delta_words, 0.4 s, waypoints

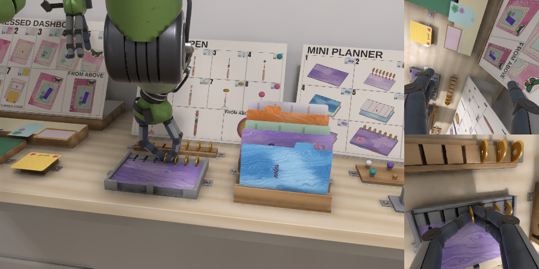R -78 399 915, 24 97 5, 96 -23 -16, 4, tips 0 -9 142, 12 12 146, -12 13 147. L -318 187 1128, 8 100 -3, -5 3 100, 126, tips 0 75 145, 12 -74 147, -12 -74 147. Base. Camera 434, 1 35 94, 100 -3 0

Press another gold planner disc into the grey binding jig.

R right 6 up 23 away 13 tipleft 1 open 5t500496501i500500500m500502500 L right 0 B500500500
